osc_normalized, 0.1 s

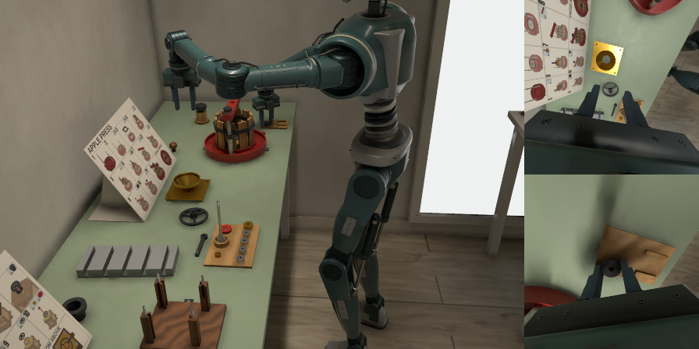R 547 -282 24, 1 -1 -100, -64 -77 0, 31. L 539 302 332, 0 0 -100, -94 -35 0, 42. Base. Camera -395 1560 973, 40 -76 -51, -89 -45 -4

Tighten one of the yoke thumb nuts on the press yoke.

[0.000, 0.001, 0.049, 0.000, 0.000, 0.029, 1.00, 0.001, -0.051, 0.000, 0.000, 0.000, 0.041, 0.24, 0.000, 0.000, 0.000]
